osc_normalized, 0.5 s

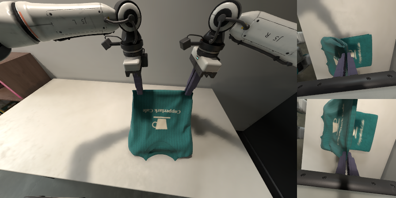R 501 -145 290, 4 7 -100, 100 4 5, 6. L 492 69 289, 5 -6 -100, 100 4 5, 7. Base. Camera 152 6 574, 71 5 -70, 7 -100 0

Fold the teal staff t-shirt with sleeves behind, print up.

[0.370, 0.015, -0.312, 0.003, -0.033, 0.002, 0.89, 0.368, 0.016, -0.315, -0.005, -0.035, -0.003, 0.88, 0.000, 0.000, 0.000]
